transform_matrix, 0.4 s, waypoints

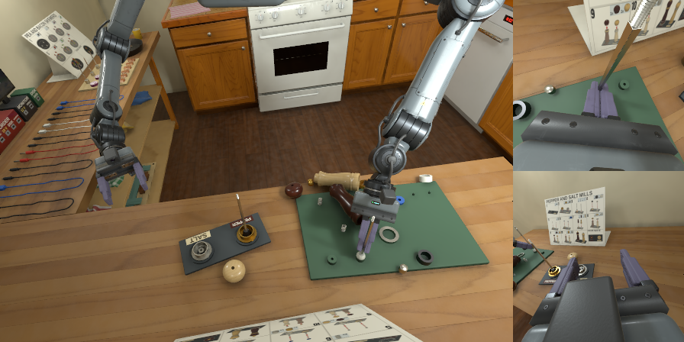R 580 -171 186, 70 69 -18, 70 -71 0, 78. L 525 409 64, 70 -9 -71, -13 -99 0, 5. Base. Camera 898 328 686, -64 -28 -71, -29 95 -11
right matrix: 0.125 0.702 0.701 0.580 0.124 -0.712 0.691 -0.171 0.984 0.000 -0.176 0.186; gripper: 0.078
left matrix: 0.700 -0.130 0.702 0.525 -0.090 -0.992 -0.093 0.409 0.708 0.002 -0.706 0.064; gripper: 0.005
base: 0.000 0.000 0.000

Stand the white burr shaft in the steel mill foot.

right matrix: 0.124 0.703 0.701 0.580 0.126 -0.711 0.692 -0.171 0.984 0.003 -0.176 0.187
left matrix: 0.701 -0.129 0.702 0.519 -0.090 -0.992 -0.092 0.402 0.708 0.001 -0.706 0.091; gripper: 0.000
